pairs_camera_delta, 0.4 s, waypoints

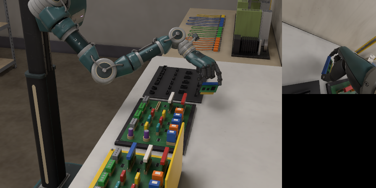R 276 -47 1461, 26 92 29, 71 2 -71, 48, tips 15 4 124, 15 89 125, 7 45 63, -10 43 56, -22 42 51. Base. Camera 697, 0 -90 -44

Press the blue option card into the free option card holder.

position x=-11 y=-9 z=+17 rotation rx=+7.5 ry=+15.3 rz=-5.6 grip=-15 thumb thumb_x=+0 thumb_y=+15 thumb_z=+0 index index_x=+1 index_y=-15 index_z=+0 middle middle_x=+0 middle_y=+0 middle_z=+0 ring ring_x=+0 ring_y=+0 ring_z=+0 little little_x=+0 little_y=+0 little_z=+0 | base forward=+0 left=+0 turn_left=+0.0
